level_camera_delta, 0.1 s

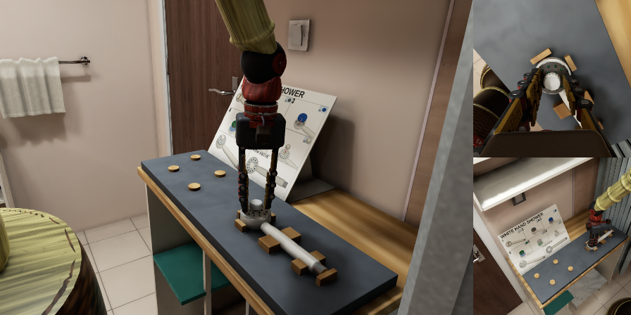R 47 334 624, -1 100 0, 100 1 5, 35. Camera 422, 1 36 93, 100 -2 0

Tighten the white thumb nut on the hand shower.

R500500500501440500500
